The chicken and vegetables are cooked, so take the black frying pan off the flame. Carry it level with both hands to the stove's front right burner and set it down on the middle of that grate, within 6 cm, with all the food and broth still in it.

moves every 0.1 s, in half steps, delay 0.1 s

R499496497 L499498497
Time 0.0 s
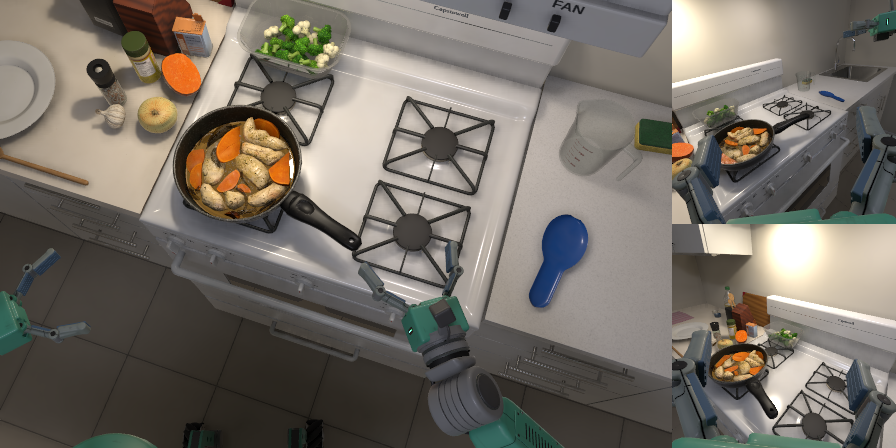C569 R521715320470507595594519528116e591757221 L396730312586507550550489414116e275726243

B504500495
R497496497 B515501482
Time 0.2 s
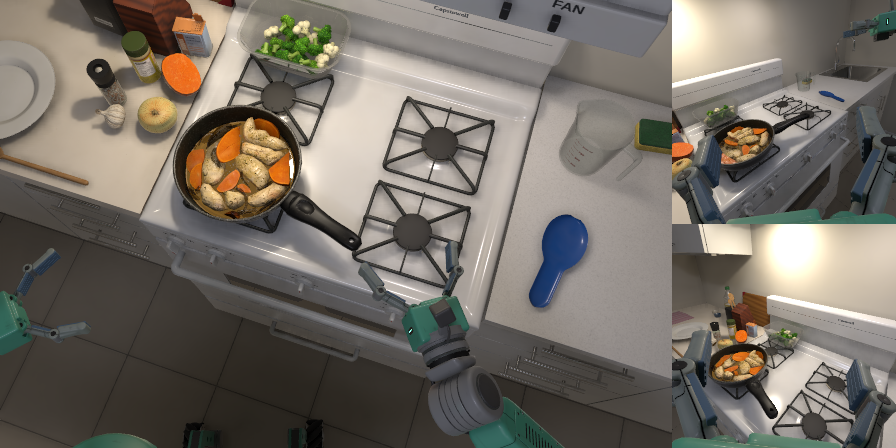C569 R522715320470507595594519528116e591757221 L396730312586507550550489414116e275726243

B529502465
L497500507 B541503449
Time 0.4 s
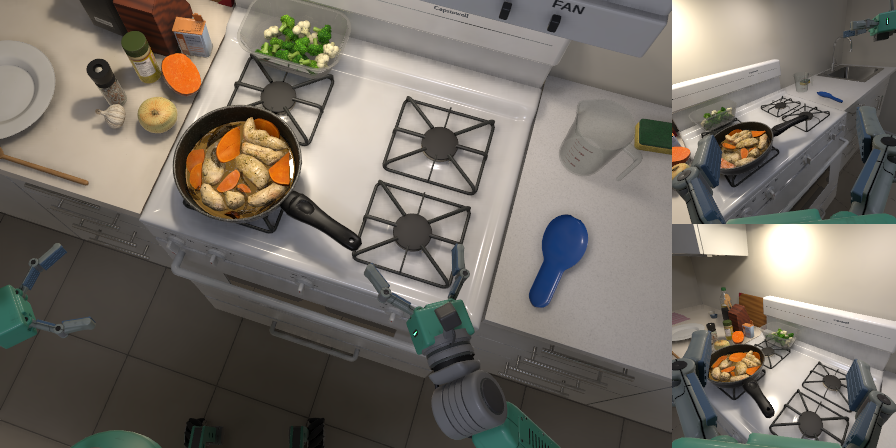C569 R525714319473507596595519525116e591757220 L399729316588507547547489413116e276726248

B550503439
B555503433
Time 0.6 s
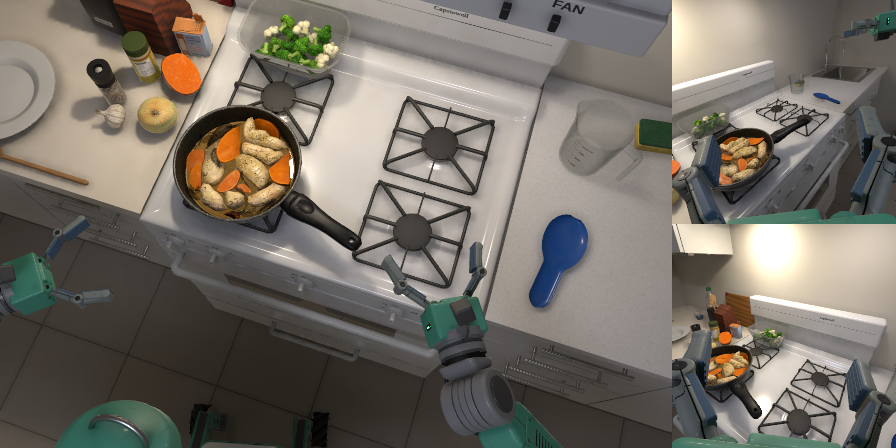C569 R532715321481507598597519517116e590757217 L407730328591507540540489409116e278726267

B554503433
B548502439
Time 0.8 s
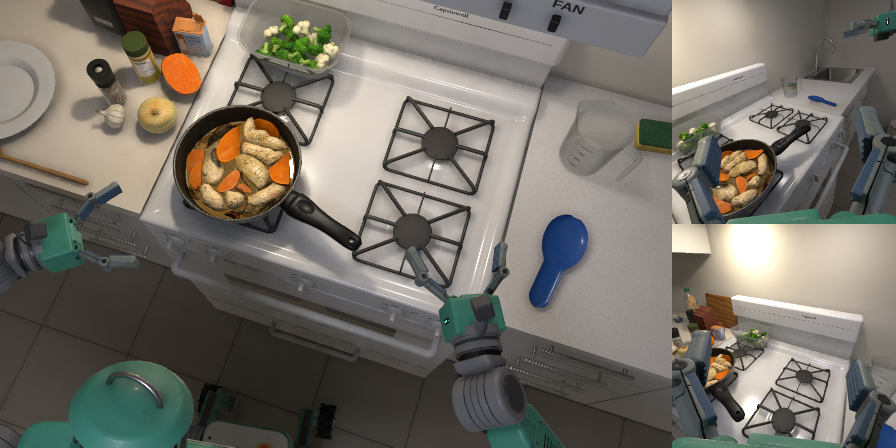C569 R541715322491507599598519508116e589757213 L417730342595507530531489406116e284725292

B539502451
B527501467
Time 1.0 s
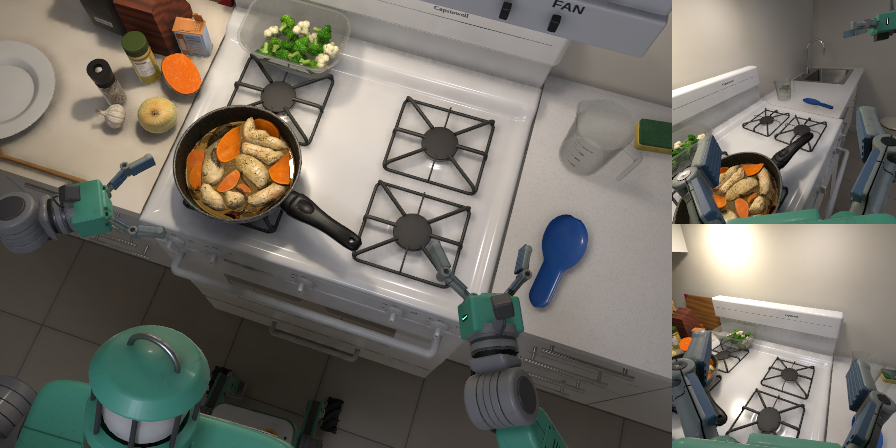C569 R550715322499507600598519499116e588757208 L428730353597507522523489403116e291725316

B512501484
hold
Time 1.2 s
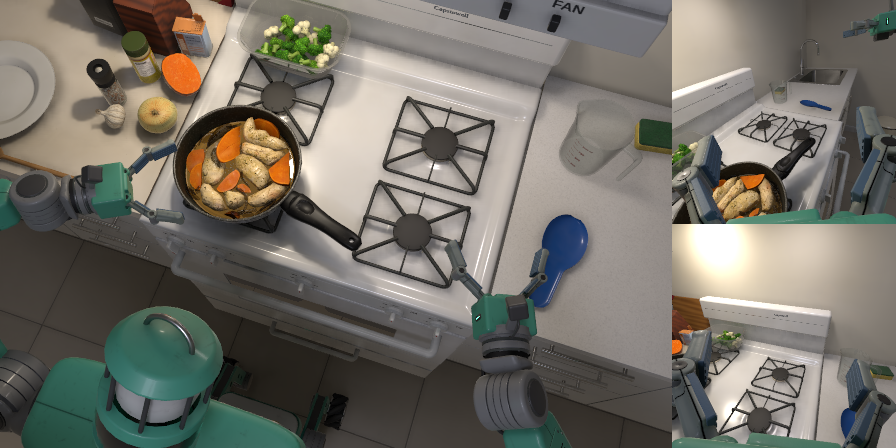C569 R555715322504507600598519495116e587757205 L434730358598507518518489402116e297725331

hold
hold
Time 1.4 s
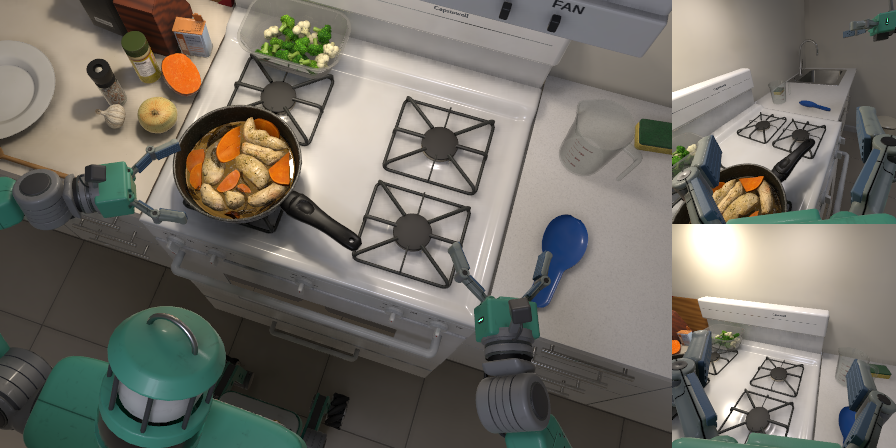C569 R555715321504507600598519495116e587757205 L434730356598507518518489402116e297726331

hold
hold
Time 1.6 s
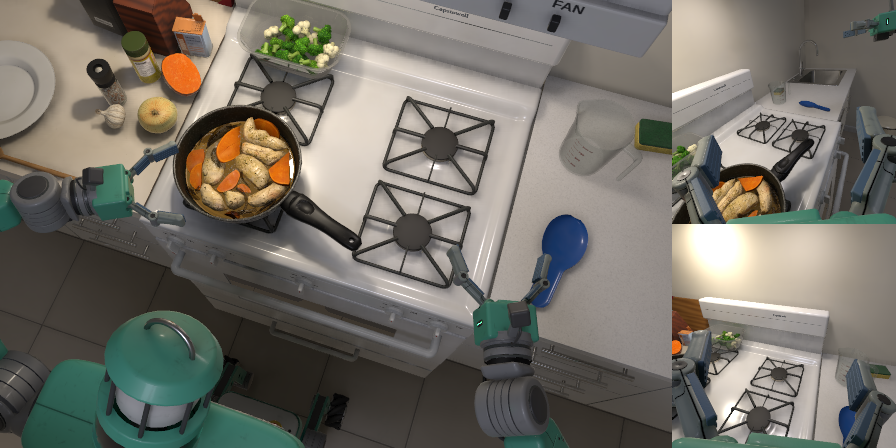C569 R555715320504507600598519495116e587757205 L434730356598507518519489402116e297726331

hold
hold
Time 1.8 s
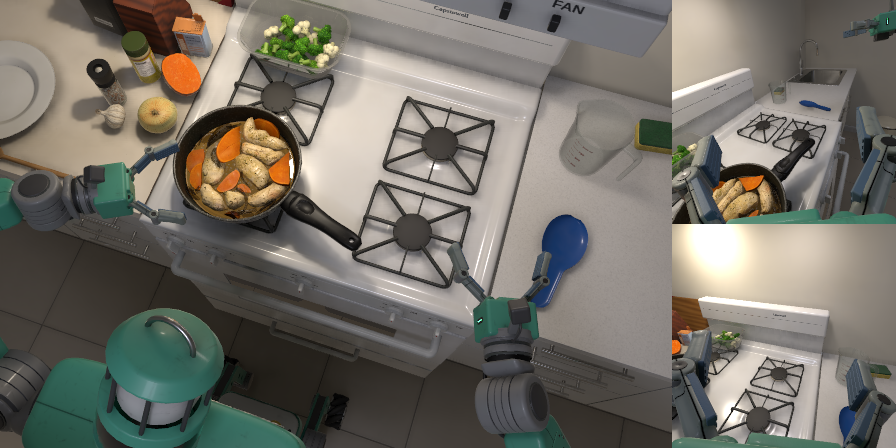C569 R555715321504507600598519495116e587757205 L434730356598507518519489402116e297726331

R494502500498498499460 L499502504500498500460
R487512506497494497460 L502510511498494499460
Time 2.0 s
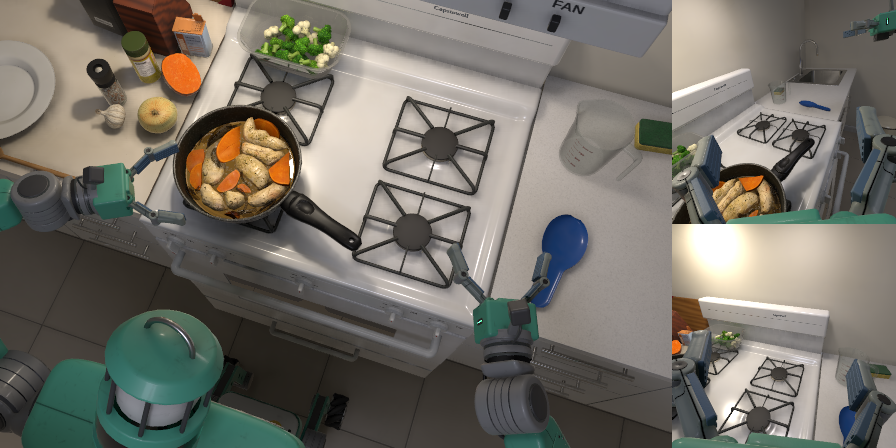C569 R554715321503508600598519495116e587757205 L434730356598507518519489402116e297726331

R473530515492486493460 L508526529494488500460
R459550523487480489500 L512544543491480501500
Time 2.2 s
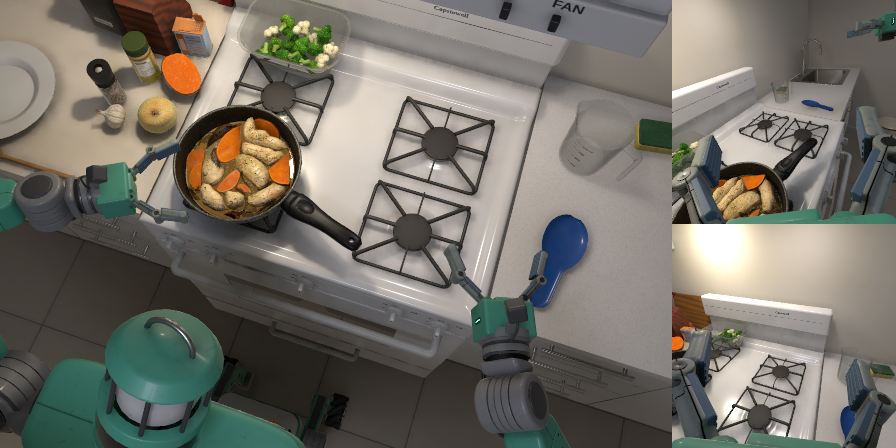C569 R553717322501509600598518498111e587757205 L435732358598507521522488403116e298727332

R453564529483474487468 L508556552489476502500
R447570531484470485500 L499562553486472503460
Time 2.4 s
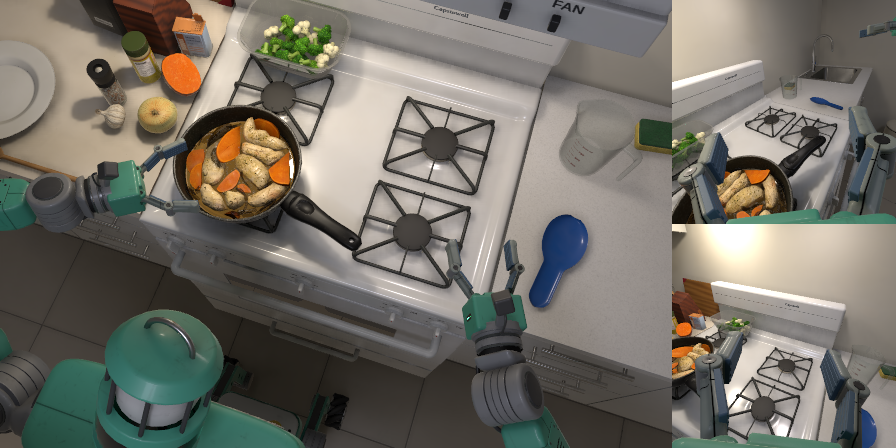C569 R549723325493514599599513505076e587756206 L436737363596509528529484406097e300732337

R446572529482470485500 L487564551485472507460
R444572528482470485500 L476566547484474509462
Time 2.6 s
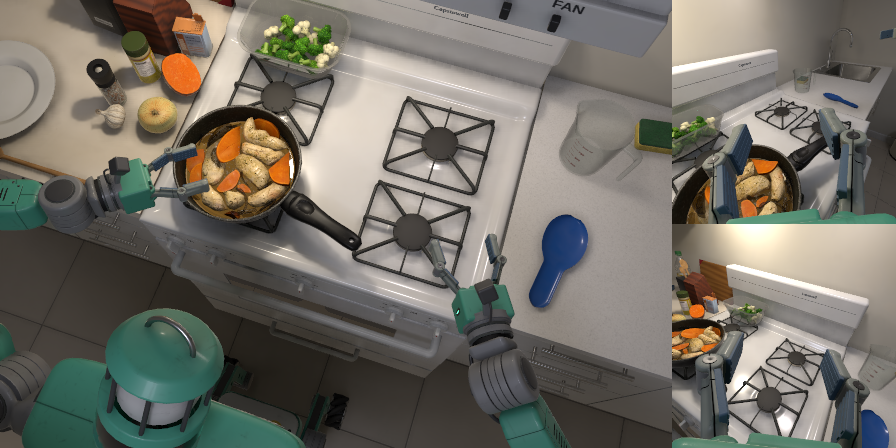C569 R543731328483521596598509515076e587755207 L436744369592512537539480410064e301736341

R444572530482470485500 L464564544483476511500
R444572530482470485500 L454564542482476514500
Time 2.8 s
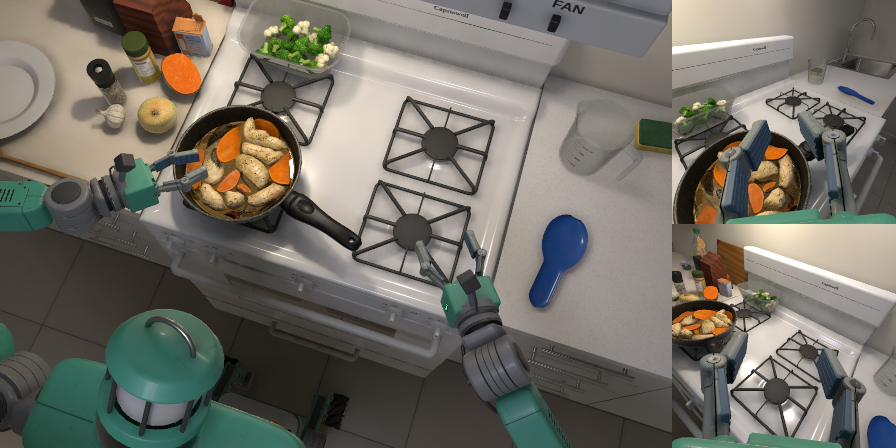C569 R538739332474528592597505525070e588753210 L434751374588518544547476415030e302738342

R444572530482470487500 L447562540481478516500
R446572529482470487500 L441558538480482518500
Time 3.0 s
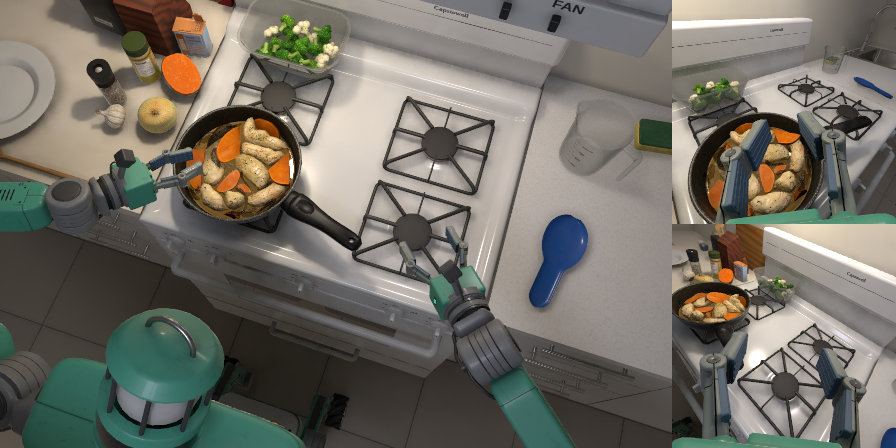C569 R532747335466536587593502535070e588749214 L429758379583526550556473421030e300739341

R446572531482468485500e500460568 L439556543480484520500
R446572531482468485500e500466575 L440554546479486522500
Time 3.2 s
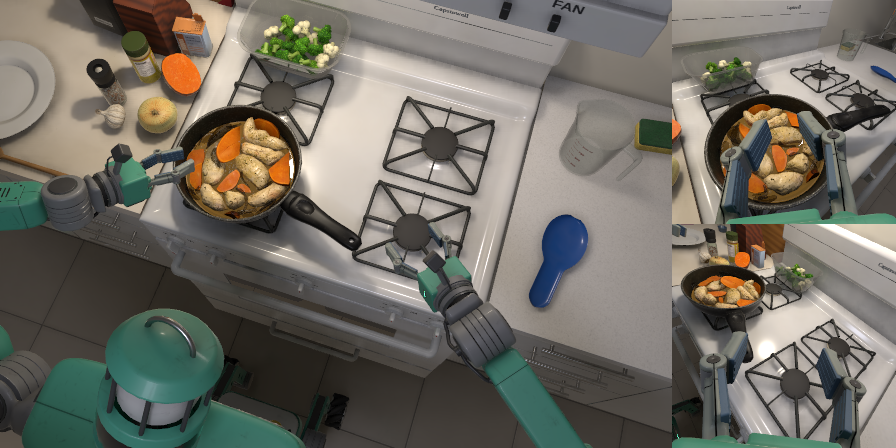C569 R527755338459543580589500546070e588744219 L423765383578535552562472427030e298739339

R446572531482470485500 L443552549477490521500
R448572530482470485500 L448548553476492523500
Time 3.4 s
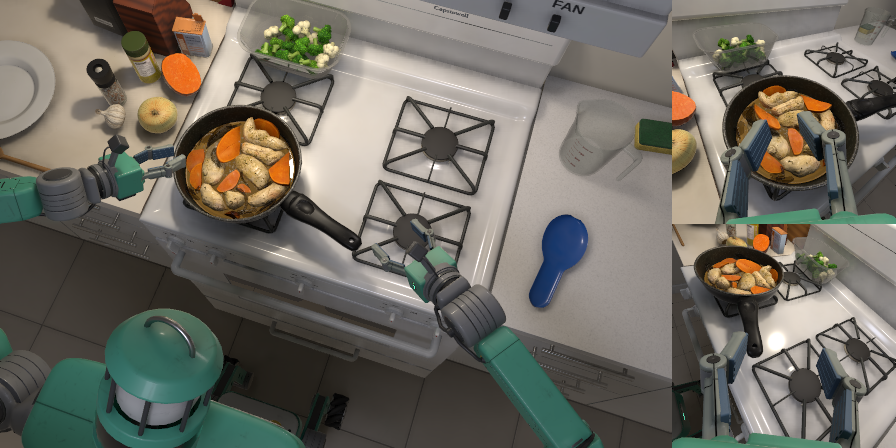C569 R521763342453551572583499556070e588741227 L417771388572545553568471432030e297738337

R449572528482470485500 L454544560478494524500
R449572528482472485500 L463542563478496524500
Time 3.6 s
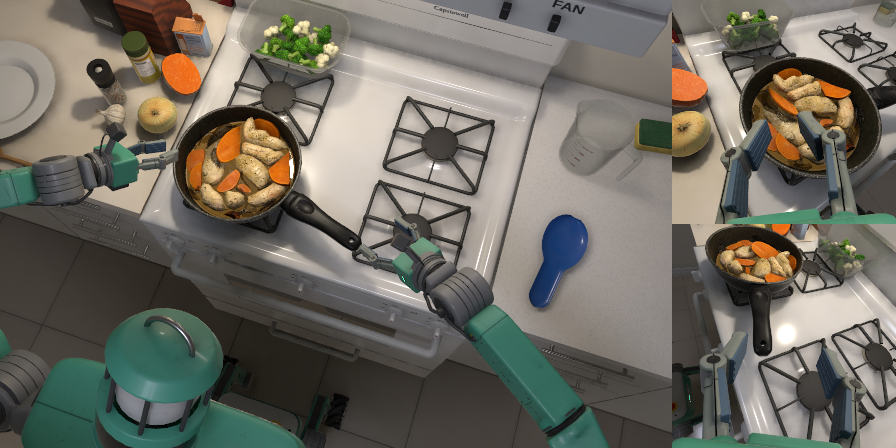C569 R516771345448558563576498565070e587737236 L411776394567555550572471436030e297736336

R453568527484474485500 L472538562479498522500
R457558522485476488500 L480532559481500521500
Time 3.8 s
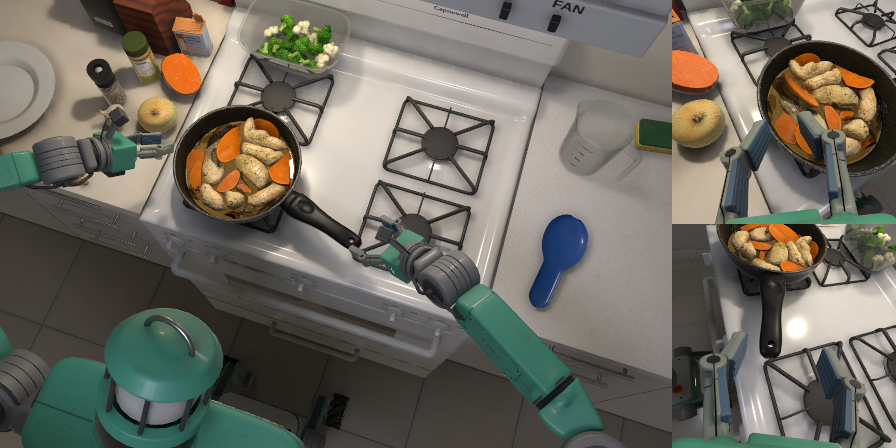C569 R511779349446565553569499572070e586735246 L408781402561564546575473439030e299734337

R471538515490482492500 L489520541488500515500
R485518507495490496500 L495510519493500508500
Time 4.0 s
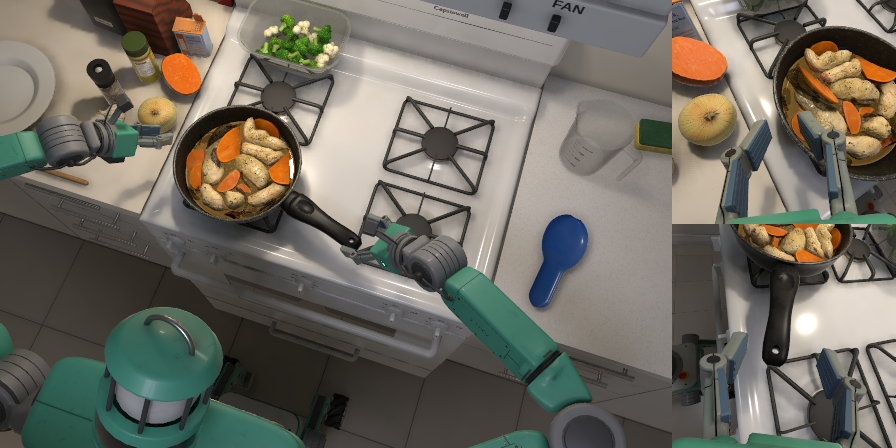C569 R506785351444569545563500578070e583734255 L406784408557571542576474441030e303731340

R496504499 L499500504
hold
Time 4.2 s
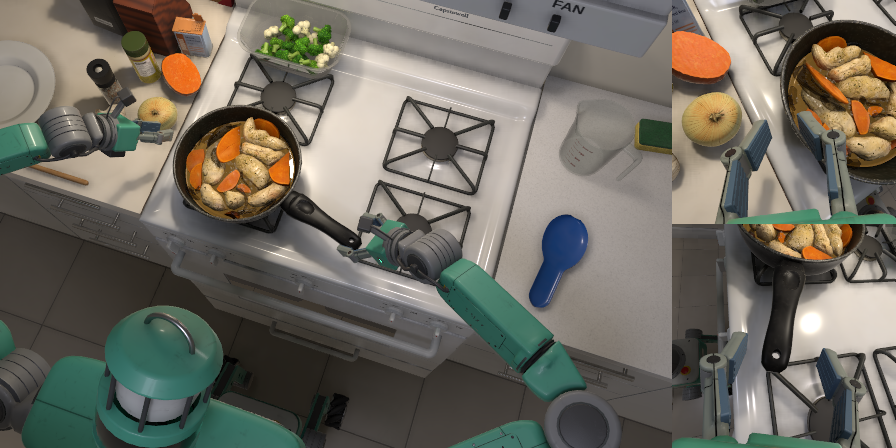C569 R505787352444571543560500580070e582735259 L406785410555573540577474441030e305731342

hold
hold
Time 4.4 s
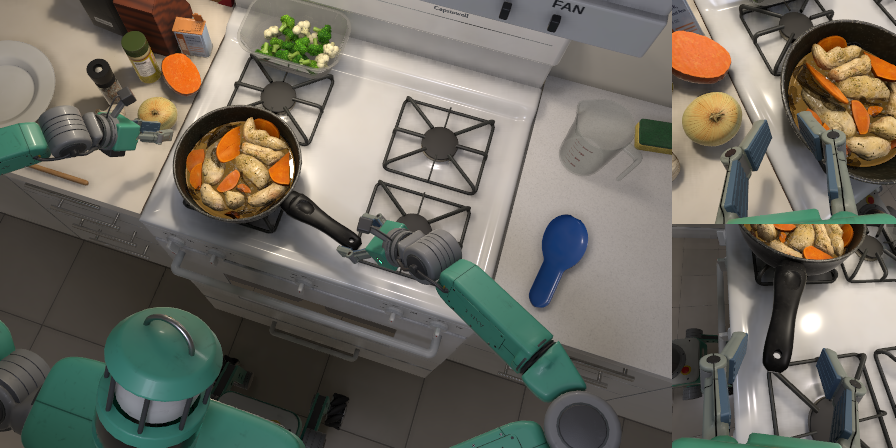C569 R505787352444571543561500580070e582735259 L406785410555573540577474441030e305731342

hold
hold
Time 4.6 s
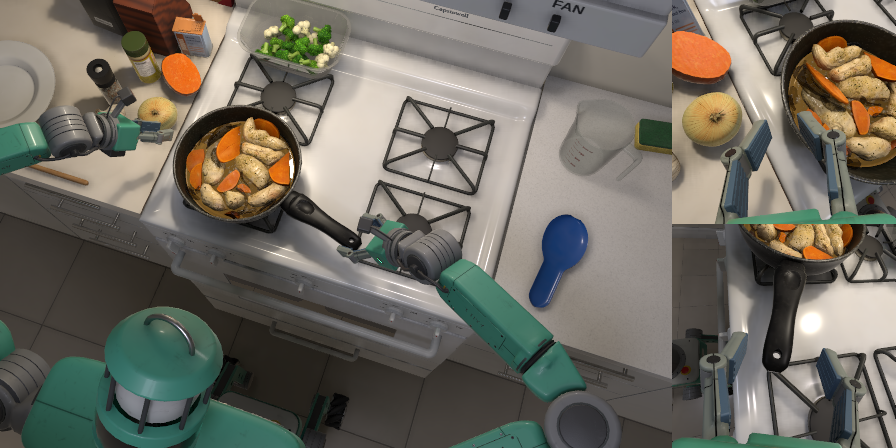C569 R505787352444571543561500580070e582735259 L406785410555573540577474441030e305731342

R500496496 L500496496
R500494494 L500494494
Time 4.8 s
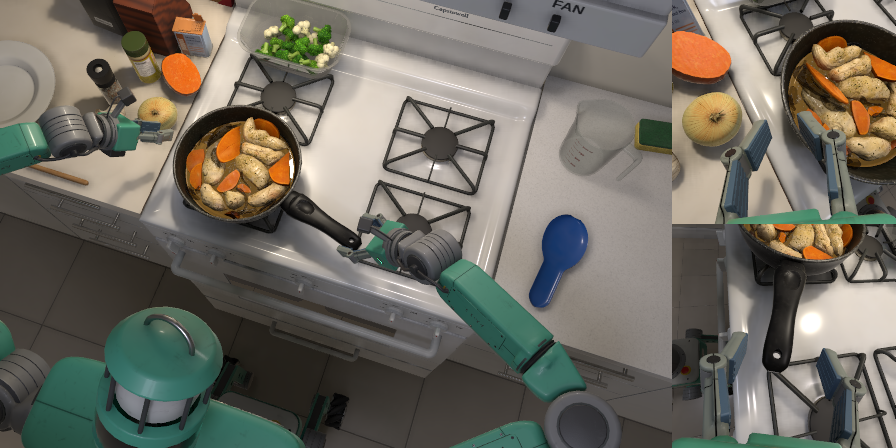C569 R505787352444571543561500580070e582735259 L406785410555573540577474441030e305731342

hold
hold
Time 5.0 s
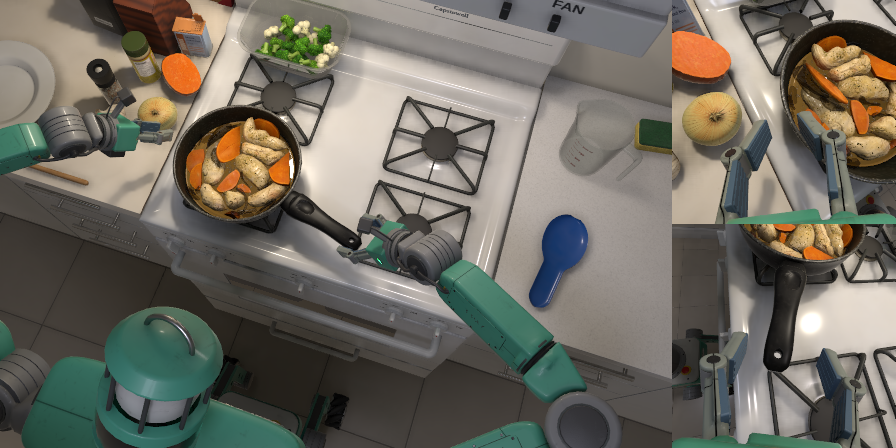C569 R505786352444571543561500579070e582735258 L406785409555573540577474441030e305731342

hold
R493504502 L506504502
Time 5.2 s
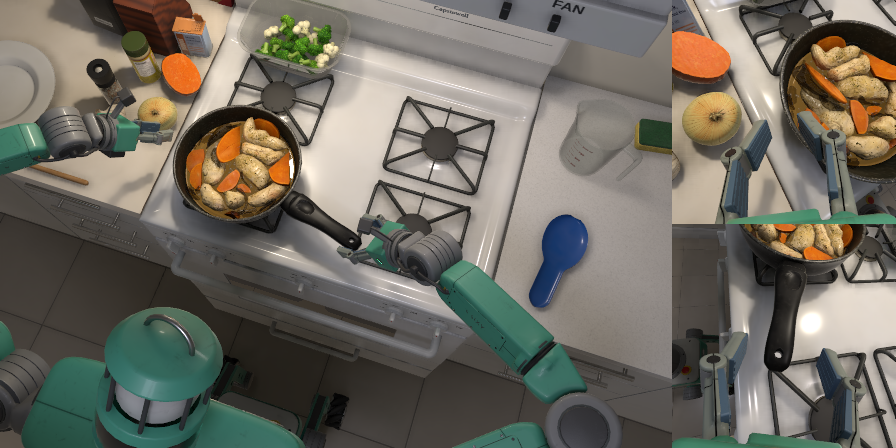C569 R505786352444571543561500579070e582735258 L406785409555573540577474441030e305731342

R485514507 L512514507
R468530518 L523532517
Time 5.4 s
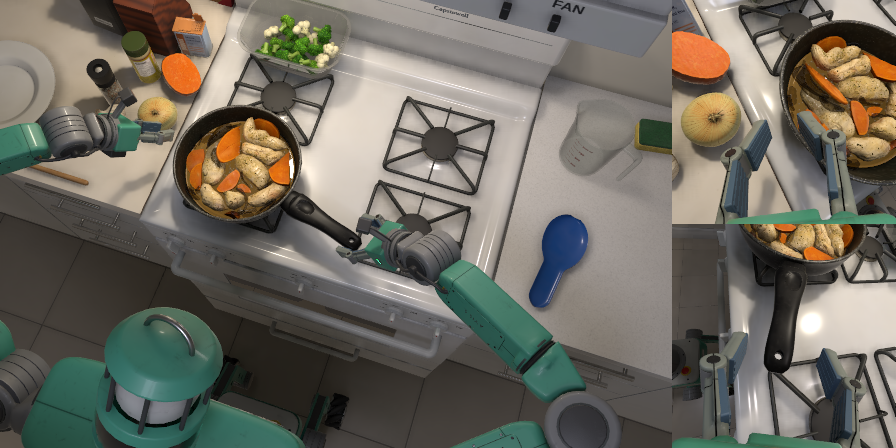C569 R504787352444570543561500579070e582735259 L406786410555573540577474441030e306731342

R458544527 L532546527
R453550529 L536552529
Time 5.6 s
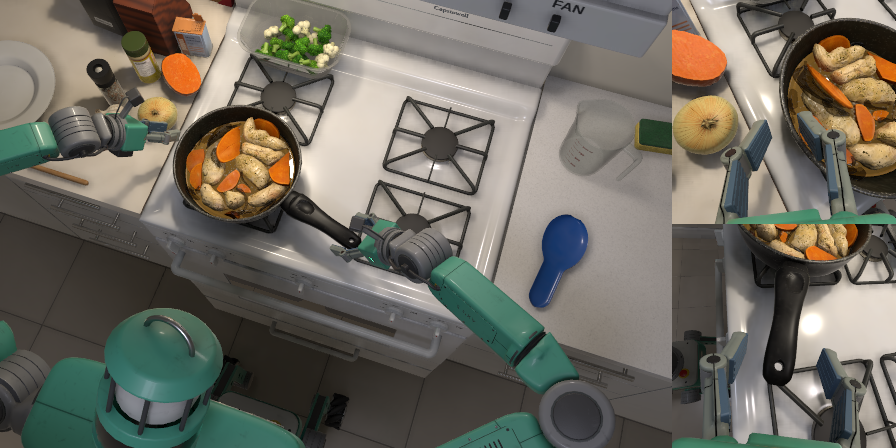C569 R501791354444571543561500580070e581734263 L409790412555573540577474441030e308731344

R460546526500500500460 L534544524500500500470
R473530515500500500460 L523528513
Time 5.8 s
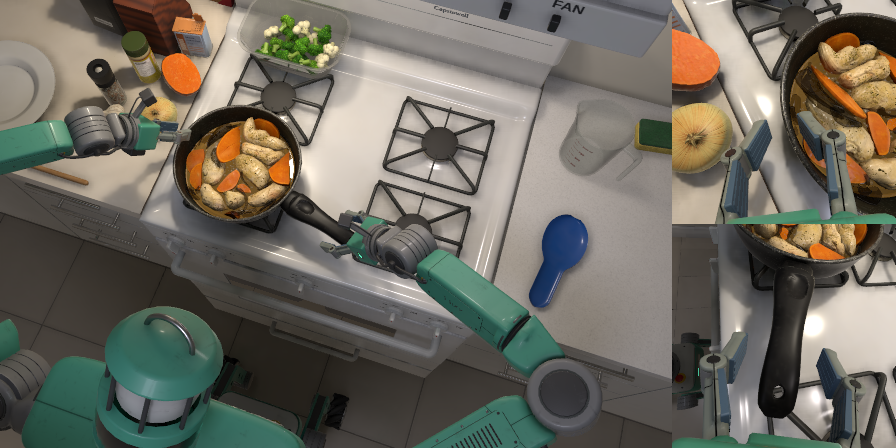C569 R495798359444571542560501580070e576735272 L414797416555573540577474441030e316732350

R485514507502500501460 L513512505
L504502500
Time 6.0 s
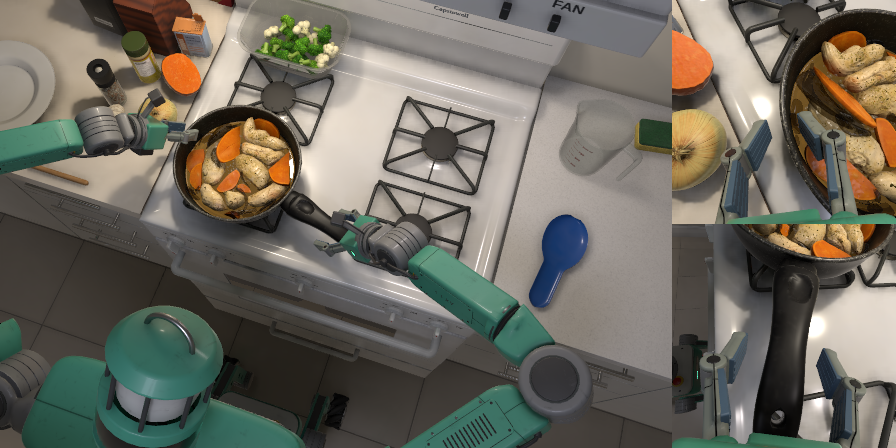C569 R493800360443571542560501580070e576735274 L415799417555573540577474441030e317732351

R499498497500502500460
R501496496500502500460
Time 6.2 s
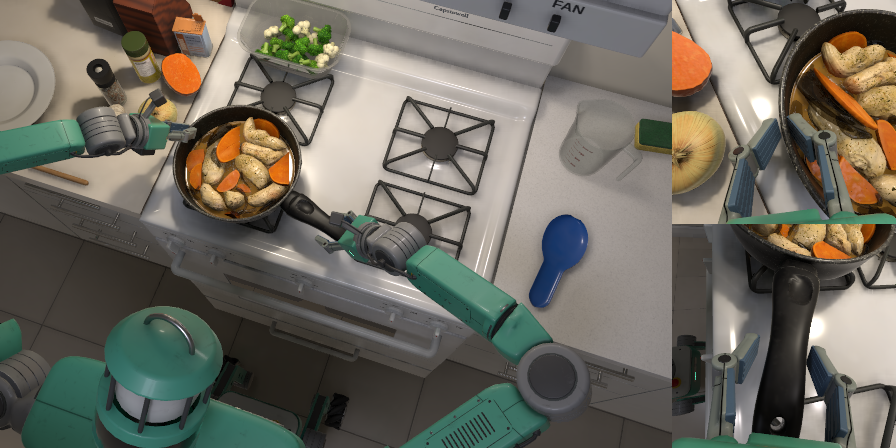C569 R493800360443570543561500580038e575735275 L416799417556573540577474441006e318732352

R499498497500500500490 L498498499
R501498498500500500490
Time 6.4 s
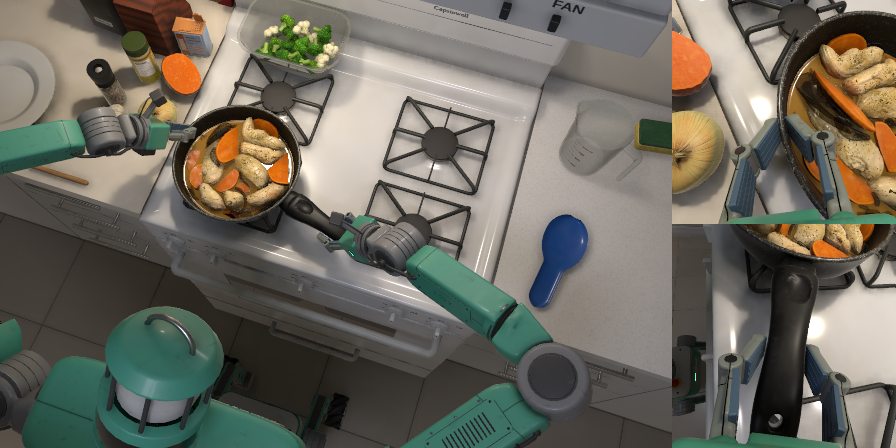C569 R493800360444570543561500579037e575734275 L416799417555573540577473442006e318732352

R501498498500500500490
hold
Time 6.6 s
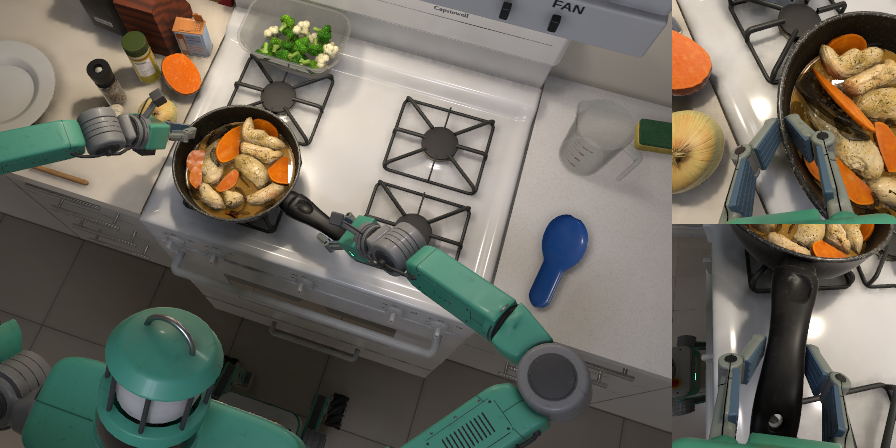C569 R493800360444570543561500579037e575735275 L416799417555573540577473442006e318732352

hold
hold
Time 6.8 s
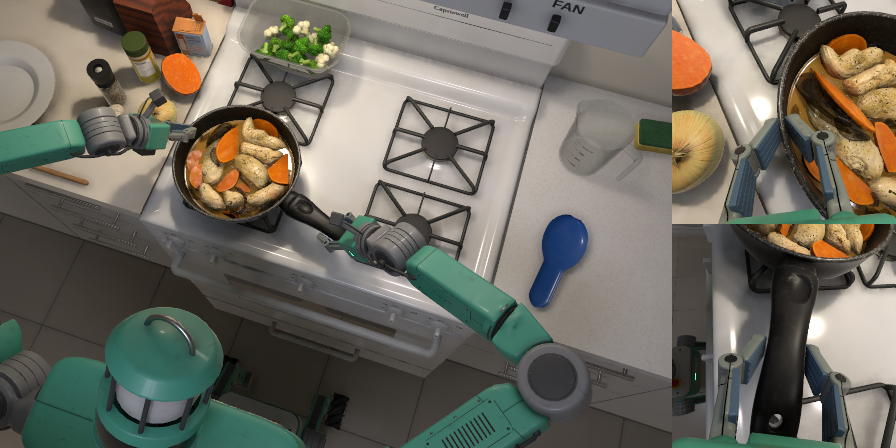C569 R493800360444570543561500579037e575735275 L416799417555573540577473442006e318732352

R501488498 L498490499
R501478498 L498480499
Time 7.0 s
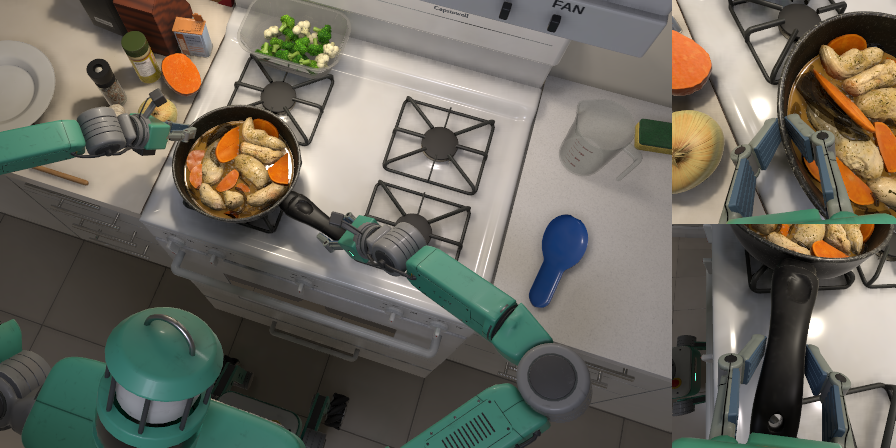C569 R493800360444570543561500579037e575735275 L416799417555573540577473442006e318732352

R499460497 L499462497
R500446496 L500444496
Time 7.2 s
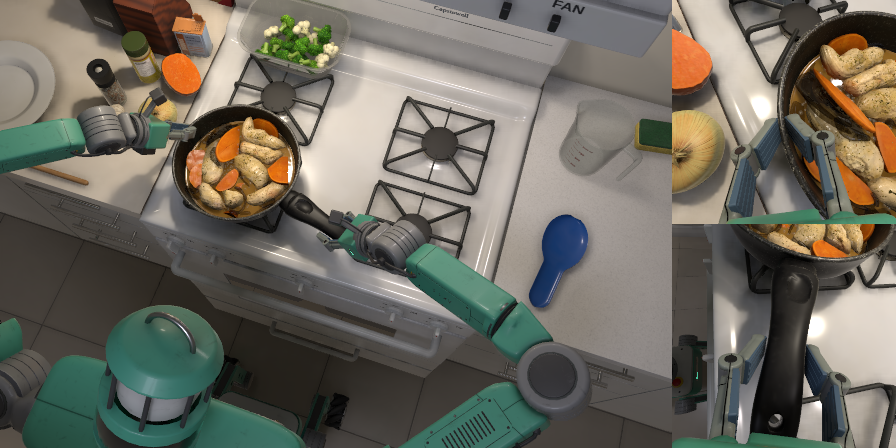C569 R493799360444571542561501579037e575734275 L416798417555574539577473443006e318732351

R500446494 L498440493
R502458494 L498448493
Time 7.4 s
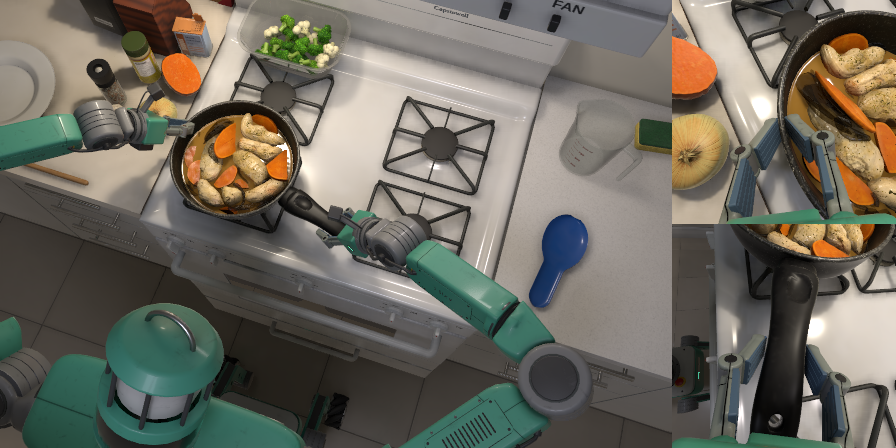C569 R493793360444571542561501579037e575732273 L416792417555573540577473443006e317730350

R504472495 L500466496
hold
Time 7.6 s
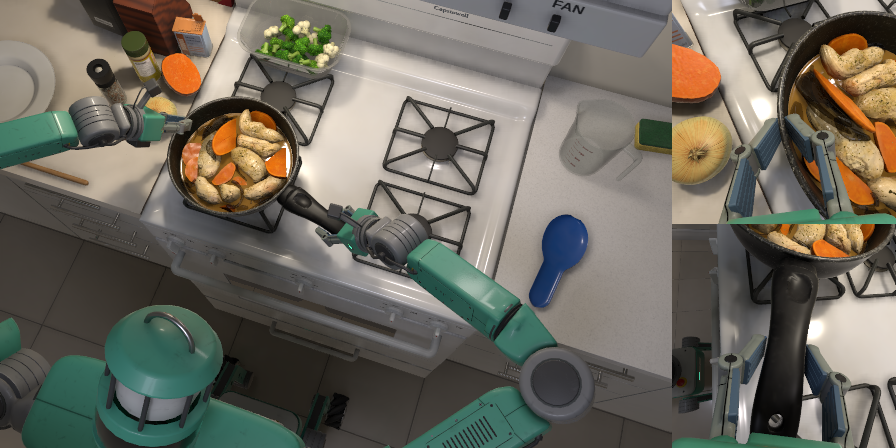C569 R493791360444571542561501579037e575731272 L416789417555573540577473442006e317729350

hold
hold
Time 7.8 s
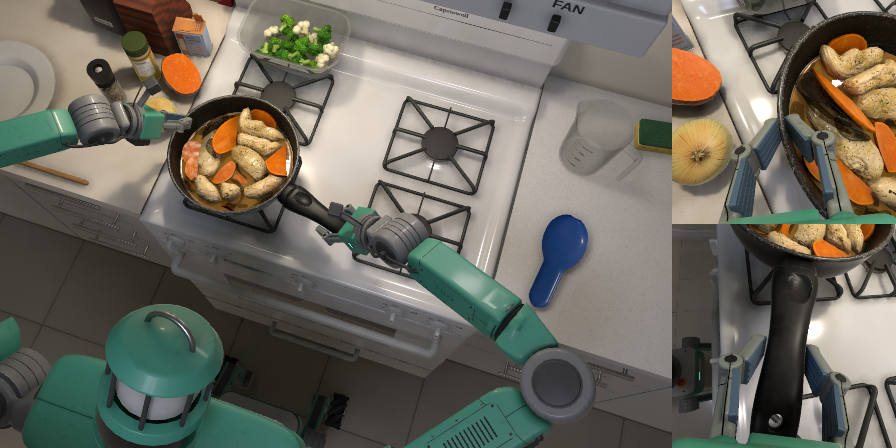C569 R493790360444571542561501579037e575731272 L416789418555573540577473442006e317729350

hold
hold
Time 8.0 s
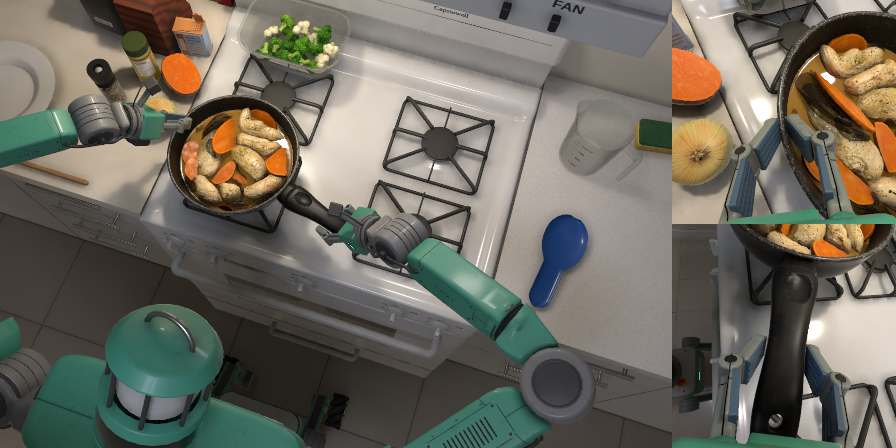C569 R493790360444571542561501579037e575731272 L416789417555573540577473442006e317729350

hold
R505488493 L500486494
